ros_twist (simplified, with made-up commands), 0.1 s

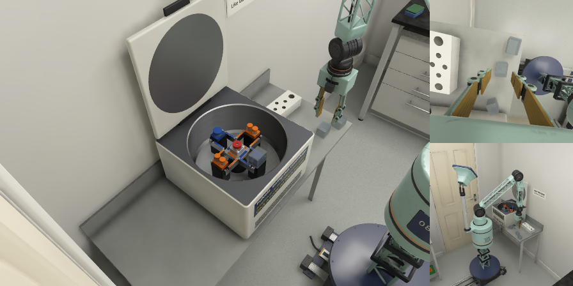R -154 -518 121, 1 1 -100, 1 100 1, 63. Base. Camera 875 -159 1167, -45 -46 -77, -66 74 -6

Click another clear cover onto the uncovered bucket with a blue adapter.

twist: {linear: {x: -0.007, y: -0.003, z: -0.016}, angular: {x: -0.04, y: 0.01, z: 0.01}}
gripper: {position: 0.063}
cmd_vel: {linear: {x: 0.000, y: 0.000}, angular: {z: 0.00}}
